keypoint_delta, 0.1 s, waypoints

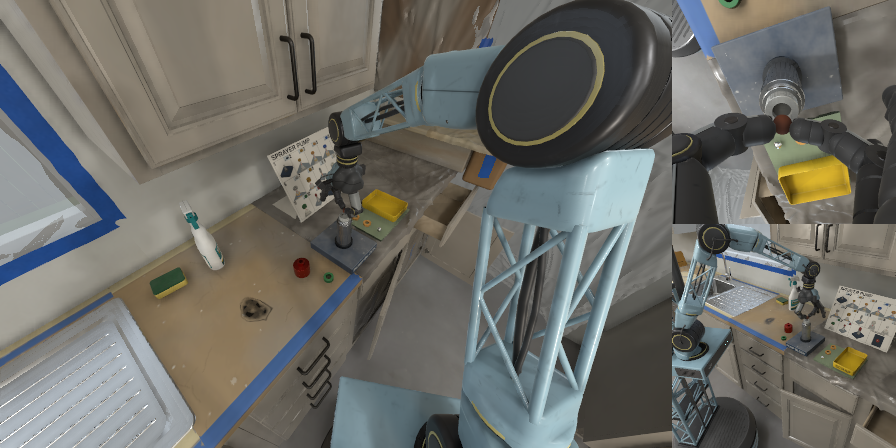R 30 530 613, -1 100 0, -51 -1 86, 11, tips 0 -19 158, 30 98 175, 0 15 160, -30 96 176. Base. Head 10 44. Camera 1640, 0 70 72, 100 0 0

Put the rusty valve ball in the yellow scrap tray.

R507493507493501510508501493t500506497i500500500m500492496r500499501 B499500500
